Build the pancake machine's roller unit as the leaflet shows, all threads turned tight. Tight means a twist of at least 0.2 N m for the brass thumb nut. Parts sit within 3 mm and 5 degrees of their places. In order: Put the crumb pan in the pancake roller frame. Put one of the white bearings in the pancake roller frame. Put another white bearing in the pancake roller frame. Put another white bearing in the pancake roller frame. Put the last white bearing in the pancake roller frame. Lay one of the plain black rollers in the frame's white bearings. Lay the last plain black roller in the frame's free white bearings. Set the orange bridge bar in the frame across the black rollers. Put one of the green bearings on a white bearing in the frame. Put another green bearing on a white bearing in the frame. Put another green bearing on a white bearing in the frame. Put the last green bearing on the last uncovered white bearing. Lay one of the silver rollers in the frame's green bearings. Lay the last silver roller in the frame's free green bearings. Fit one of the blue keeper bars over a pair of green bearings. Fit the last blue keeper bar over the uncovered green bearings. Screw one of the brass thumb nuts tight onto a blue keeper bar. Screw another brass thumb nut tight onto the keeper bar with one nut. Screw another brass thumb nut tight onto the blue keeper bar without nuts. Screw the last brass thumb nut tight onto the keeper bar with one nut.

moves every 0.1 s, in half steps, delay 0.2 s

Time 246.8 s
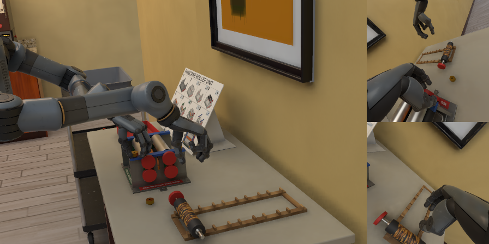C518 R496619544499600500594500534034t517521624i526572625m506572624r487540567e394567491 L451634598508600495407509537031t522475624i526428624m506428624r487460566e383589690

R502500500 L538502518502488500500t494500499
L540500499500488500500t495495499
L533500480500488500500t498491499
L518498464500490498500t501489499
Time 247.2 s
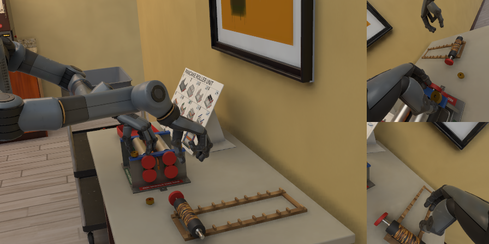C518 R496619545500600500594500534034t517521624i526572625m506572624r487540567e395567492 L455635604508600497404508527043t515488624i526428624m506428624r487460566e383589691

R499500494 L499496458500490498500t504489500
L479498459500488500500t508493500
R497500494 L463500476500488500500t508500501
L459502497500488500500t506505501e492510503
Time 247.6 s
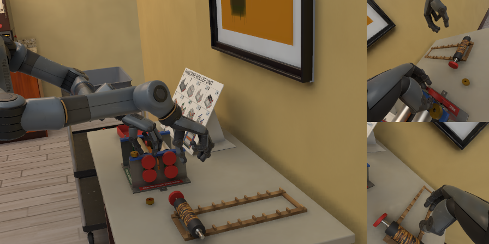C518 R497620545499600500594501534034t517521624i526572625m506572624r487540567e395567492 L459634599508600498402509519028t512472622i526428624m506428624r487460566e386590685

R499498504 L469502522500488500500t503506501
R501498508 L482500534500488502500t500505501
L486502523500492510500t498504501
L487506508501498518500t495503500
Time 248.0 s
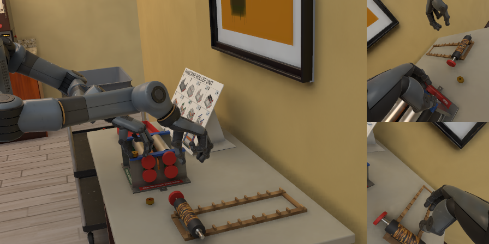C518 R496619544499600500594500534034t517521624i526572625m506572624r487540567e395567491 L451635599508600498401509510032t521476623i526428624m506428624r487460566e384593684

L491504497502500514500
Lt499500500
Lt500499500
hold
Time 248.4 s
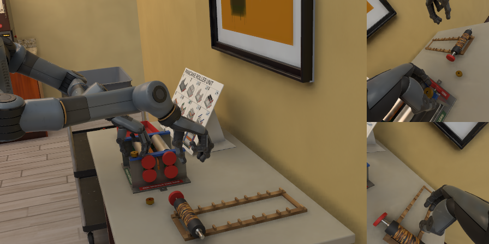C518 R496620544499600500594501534034t517521624i526572625m506572624r487540567e395567492 L449636601499600499400499507035t517480623i526428624m506428624r487460566e384593685

hold
hold
hold
hold
hold
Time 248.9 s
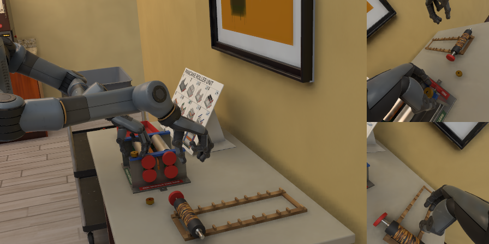C518 R496620545499600500594501534034t517521624i526572625m506572624r487540567e395567492 L449635601499600500400499507035t517479624i526428624m506428624r487460566e384593685

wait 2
L499500504t500498500i500502500m500502500
L499500506t500492500i499507500m500508500
Lt500488500i499511500m500512500
Lt500489500i499511500m500510500
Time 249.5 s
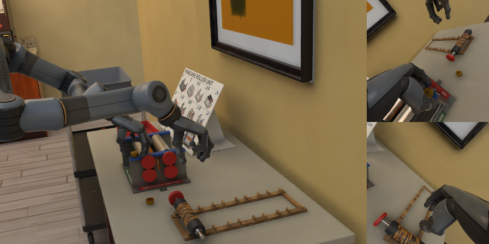C518 R496620544499600500594501534034t517521624i526572625m506572624r487540567e395567492 L449635601499600500400499507034t517479624i526428624m506429624r487460566e384593685

Lt501491498i500504499m500504498r500500499
Lt503476491i499509496m500510494r500500497
Lt504465483i499515493m500515491
L500498502500504498500t503473488i499512495m500512494r500500497
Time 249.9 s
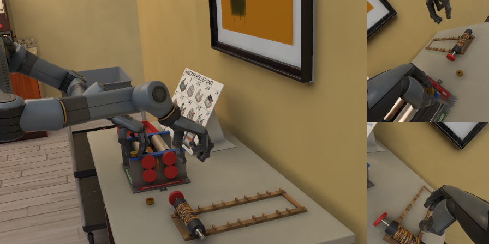C518 R496620544499600500594501534034t517521624i526572625m506572624r487540567e395567492 L449635602499600499400499507018t517471624i525437625m506437625r487460566e384593685

L502498502500520498500t504470487i499514495m500514494r500500497
L502498500500536500500t504467484i499516494m500516492r500500497
L502498500500550500500t505463481i499518493m500517491r500500497
L500498500498558500500r500500497e502464534
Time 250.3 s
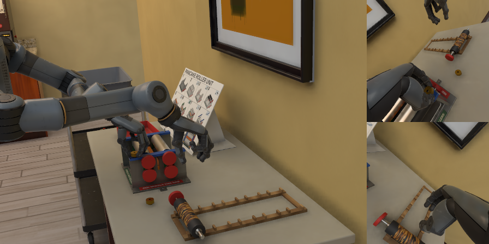C518 R496620544499600500594501534034t517521624i526572625m506572624r487540567e395567492 L448636602500600500401500514015t517469623i525437624m506437624r487460562e383592687

R500500500 L500498500498562500500t505464482
L502498500500562500500r500499498
L500498500500562500500
L500498500500560500500
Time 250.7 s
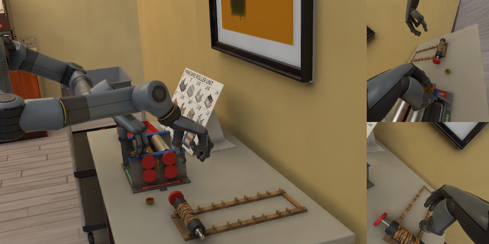C518 R496620545499600500594501534034t517521624i526572625m506572624r487540567e395567492 L448636602499600499415500553015t517468623i525437624m506437624r487460559e383585694

R500500498 L500498498498554500500t504467484i499517494m500516492r500499499
L500498498498546498500t502473489i499513496m500513495
L500498498500528498500t502471487i499514495m500513494r500499499
L500498498500510500500t502468485i499517494m500515493r500499499
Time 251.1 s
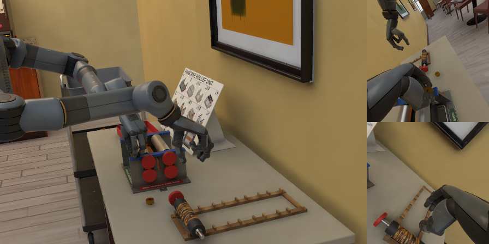C518 R496620545499600500594501534034t517521624i526572625m506572624r487540567e395567492 L448636602499600500446500584015t518468623i525437624m506437623r487459557e386576696

Lt502464482i498519492m500517491
hold
Lt501472488i499515495m500513494
L497496496t500490497i500505499m500504499
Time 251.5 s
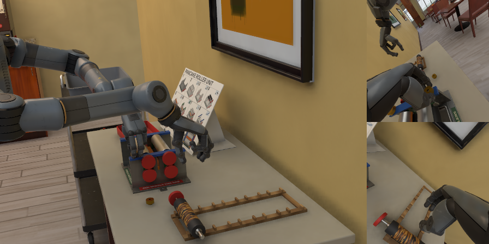C518 R496620544499600500594501534034t517521624i526572625m506572624r487540567e395567492 L449636602500600499457501590015t519468623i525436624m506438623r486457556e387574696

Lt500501500i500499500m500499500
Lt500501500i500499500m500499500
L498498498500496500500t500501500i500498500m500498500
L500500498500476500500t500501500i500497500m500498500
L502502498502452500500t500504499i500495500m500495499r500501502
L499502496500434502500t499505500i500497500m500496500r500501505
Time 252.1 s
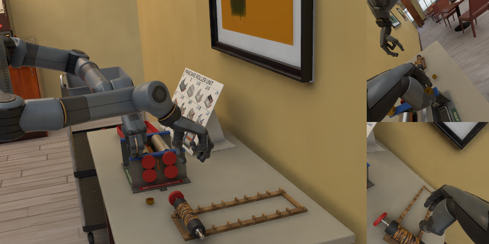C518 R496620544499600500594501534034t517521624i526572625m506572624r487540567e395567491 L448635601500600499455501590021t519472623i525435624m506435624r486457556e387574696

L499500496500426500500t498505500r500501506
R500500500 L502500498502422500500t498502501m500499501r500501505e492546475
L502500500500422500500i500499500r500501505
L500500500500430500500t500499500r500501504
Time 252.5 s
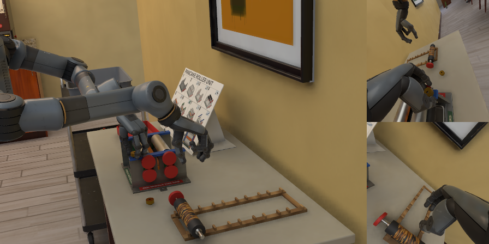C518 R496620544499600500594501534034t517521624i526572625m506572624r487540567e395567491 L449636601499600499421500561030t518477623i526431624m506431624r487458561e384583695

L500500500502440500500t500499500
L500500502502464500500
Lr500500501
hold
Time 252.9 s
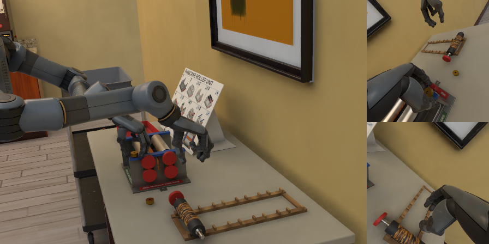C518 R496620544499600500594501534034t517521624i526572625m506572624r487540567e395567492 L449635601499600499401499513030t517477624i526430624m506430625r487460566e384591687

hold
L500500500
hold
hold
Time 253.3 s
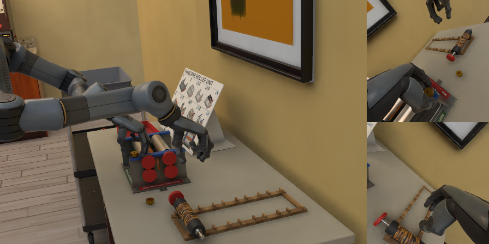C518 R496620544499600500594501534034t517521624i526572625m506572624r487540567e395567492 L449635601499600499400499507030t517477624i526430624m506430625r487460567e384592685

hold
Lt500497500i500502500m500503500
L498500502t500492500i499507500m500508500
Lt500489500i499511500m500511500
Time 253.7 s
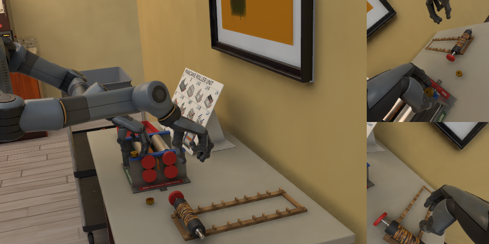C518 R496620544499600500594501534034t517521624i526572625m506572624r487540567e395567492 L449635601499600499400499508030t517476624i526430624m506430625r487460567e384592685

L500500502t500499500m500505500
Lt500499499i500499500m500502499
Lt501482495i500506498m500508496r500500499
Lt503467487i499513495m500515493r500500497
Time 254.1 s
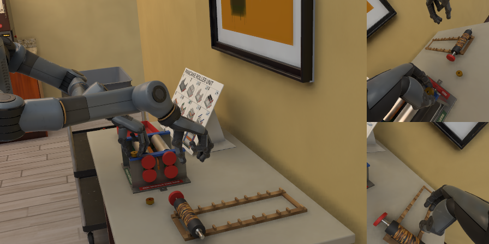C518 R496620544499600500594501534034t517521624i526572625m506572624r487540567e395567492 L449635601499600499400500508019t517473624i525437625m506437626r487460567e384592686

L498500500500502500500t505461482i499517493m500518491
L500500500500518500500t506460480i499518492m500520490r500500497
L502498500500538500500t506460479i498519492m500521489r500500497
L500498500500552500500r500500497e498470537
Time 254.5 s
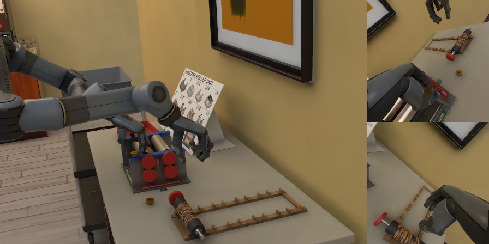C518 R496620544499600500594501534034t517521624i526572625m506572624r487540567e395567492 L449636601499600499401499510015t517469623i525438624m506438625r487460564e384592686

Re500492498 L500500500500558498500t504460480m500520490r500500497
L500500498498562498500
R500500498 L499498496498562500500t501461480i498521492r500499497
L499500496500562500500
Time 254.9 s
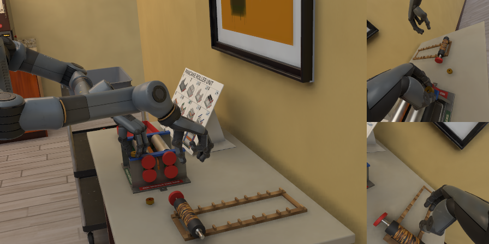C518 R496620545499600500594501534034t517521624i526572625m506572624r487540567e395567491 L449636602500600500412500547014t521468623i525437624m506439624r487460560e384587692

L497500496500562500500
L497498496500556500500t497462481m500518491r500499499
L500498500500546500500
L500498502500528500500t495463482i499517493m500518491r500499499
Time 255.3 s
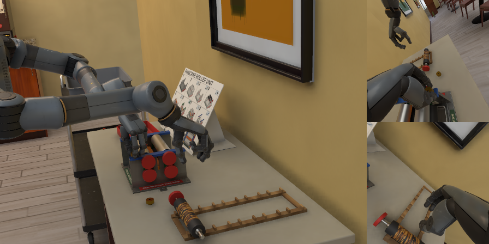C518 R496620544499600500594501534034t517521624i526572625m506572624r487540567e395566491 L449636601500600500442500581013t524468623i525438624m506439624r487459558e386578696

R501500504 L503498506t495465483i499514494
Lt494466483i499513494m500517491
Lt493467484
Lt497475490i499510496m500513494
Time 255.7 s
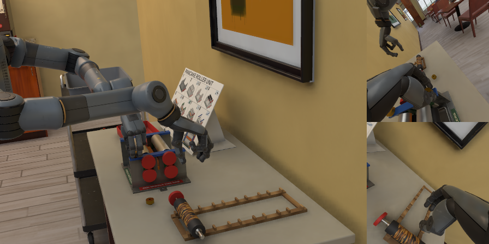C518 R496620544499600500594501534034t517521624i526572625m506572624r487540567e395566491 L448635601500600499456501590011t523467623i525441624m506438625r486457557e388573696

Lt498491497i500504499m500505498
Lt500501500i500499500m500501500
Lt500501500i500499500m500499500
L503498504500496500500t499502500i500499500m500498500
L502500502500474500500t499502500i500499500m500498500
L502502502500450500500t497505500i500495500m500495500r500501502
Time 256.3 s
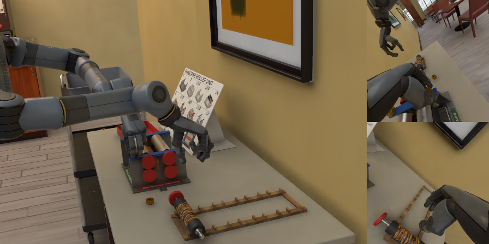C518 R496620544499600500594501534034t517521624i526572625m506572624r487540567e395566491 L448635601500600499456501590015t525469623i525438624m506437625r486457557e388573696

L500502502500432500500t494507500i501492500m500494499r500501505
L500500500500424500500t494506500i501492500r500501505
L500500498500428500500t496503500i500497500m500498500r500501506e494544475
L502500498502438500500r500501505
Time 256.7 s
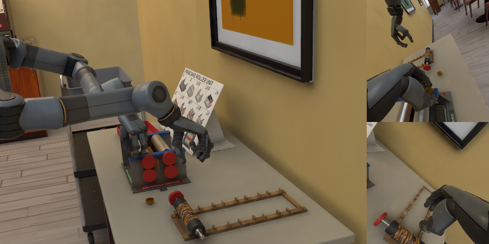C518 R496620545499600500594501534034t517521624i526572625m506572624r487540567e395566491 L449636602500600499429500570025t522474623i525433624m506432625r487458559e385579696

R499498496 L501498496502464500500t499500500r500501504
L500500498500488500500
L498500500
hold
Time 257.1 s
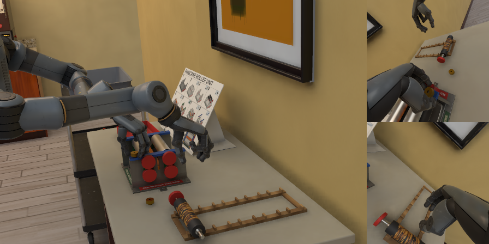C518 R496620544499600500594501534034t517521624i526572625m506572624r487540567e395566491 L449635601500600499406500534031t518477623i526430624m506430625r487460566e384587691

R500500502
R500500502 L500500500
hold
hold
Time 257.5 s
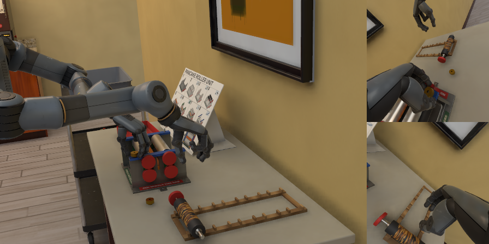C518 R496620544499600500594501534034t517521624i526572625m506572624r487540567e395566491 L449635601500600499406500533031t517477623i526430624m506430625r487460566e384587691

Lt499495501i500504501m500506500
Lt499490501i499509501m500511500
Lt500489500i499511500m500508500
Lt501489497i500505498m500505498r500500499
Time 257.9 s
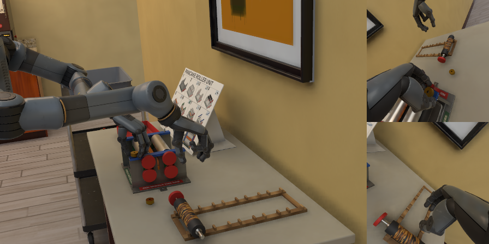C518 R496620544499600500594501534034t517521624i526572625m506572624r487540567e395566491 L449636601500600499406500533026t517475624i525432625m506433625r487460566e384587691

Lt503475490i499510495m500511494r500500497
Lt504470488i499512495m500513493
L500498500500510500500t504469487i499513495m500513493r500500497
L502498500500528500500t505467484i499515494m500515492r500500497
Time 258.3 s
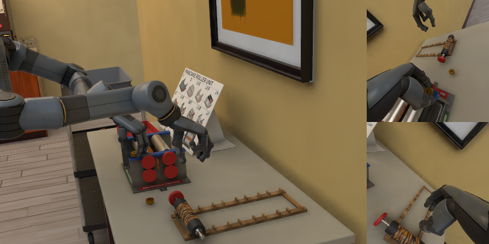C518 R496620545499600500594501534034t517521624i526572625m506572624r487540567e395566491 L449636601499600499406500533016t516470623i525437624m506438624r487460564e384587691

L502498500500542500500t504473489i499512496m500513494r500500497
L500498500500552498500t503469486i499514495m500514493r500500497
L500498500500558498500t502466484i499517494m500516493r500500497
R499500496 L500498498500560500500t501463481i498520492m500517491
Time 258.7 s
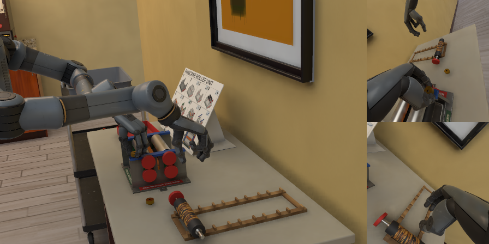C518 R496619545499600500594501534034t517521624i526572625m506572624r487540567e395566491 L449636602499600500416499554015t520469623i525437624m506438623r487460561e384584694

L497498496498556500500t498464481m500516492r500499498
L497496496498552500500
L497496494500538500500t496464482r500499499e517466495
L497496496
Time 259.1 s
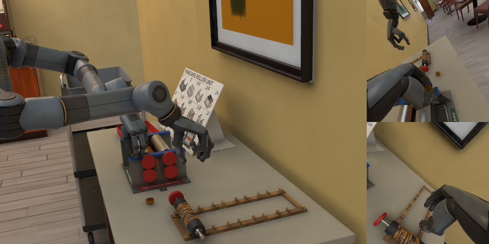C518 R497620544499600500594501534034t517521624i526572625m506572624r487540567e395566491 L449636602500600499445501584013t524468622i525436624m506440623r487459558e386576697

Lt494464482r500499499
L500496500500502500500
R500500502 L500498502
Lt495464482i499516494r500499500
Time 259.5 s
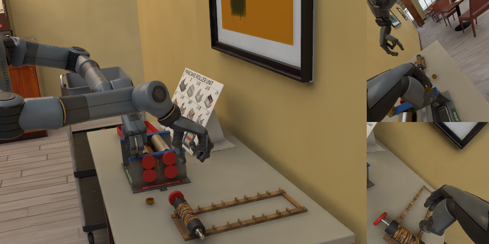C518 R496620544499600500594501534034t517521624i526572625m506572624r487540567e395566491 L448636601499600499456501590013t523468623i525438624m506439623r487458557e389572696

Lm500519490
L505496503t497481493i500507498m500510496
Lt501500500i500499500m500501500r500501500
Lt500501500i500499500m500499500
Lt500501500i500499500
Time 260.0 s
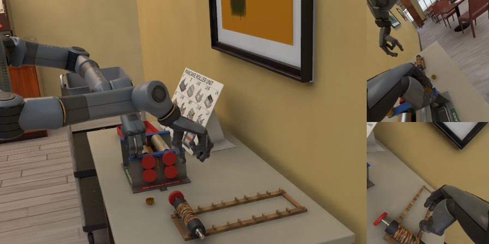C518 R496619544499600500594501534034t517521624i526572625m506572624r487540567e395566491 L448636601499600499457501590014t521468623i525439624m506437624r486457557e388572696

L503498504502486500500t499501500i500499500m500498500
L503500504502460500500t499501500i500498500m500498500
L502502502500440500500t497506500i501493500m500495500r500501504
L502502500500426500500t496507500i501491500r500501505
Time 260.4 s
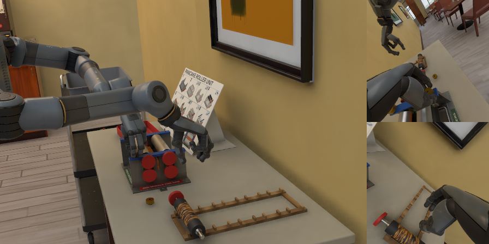C518 R496620544499600500594501534034t517521624i526572625m506572624r487540567e395566491 L448635601500600499449500586019t522471623i525436624m506435624r487458556e388572696

L500500498500424500500t496505500i501493500r500500506
L500500498500430500500t498501500i500499500r500500506
L500500498502450500500r500501505
L500502500502478500500
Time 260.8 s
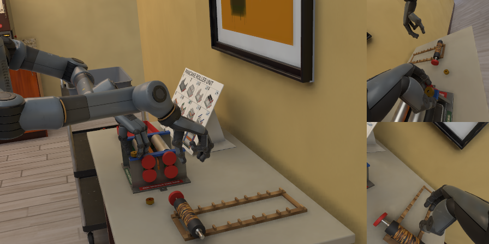C518 R496620545499600500594501534034t517521624i526572625m506572624r487540567e395566491 L449635602499600499412500548032t518477623i526428624m506430624r487459562e385582695

Li500501501
L498500500500500500500
L498500500
hold
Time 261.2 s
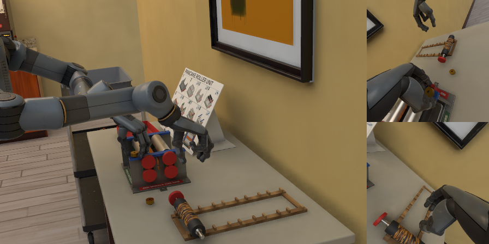C518 R496620544499600500594501534034t517521624i526572625m506572624r487540567e395566491 L449635602500600499406500533030t517477623i526430625m506430624r487460566e384586692

hold
hold
Lt499498500i500504500m500502500
Lt499492500i499509500m500508500
Lt500489500i499506499m500511500
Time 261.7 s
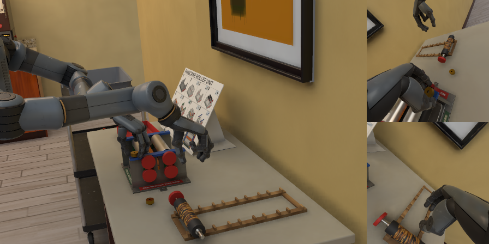C518 R496620544499600500594501534034t517521624i526572625m506572624r487540567e395566491 L449635602500600499406500533030t517477623i526430625m506430624r487460566e384586691

Li499506499m500505500
Lt501500500i500502500m500500499
Lt502485495i499510498m500507497r500500499
Lt504469487i499517494m500515493r500500497
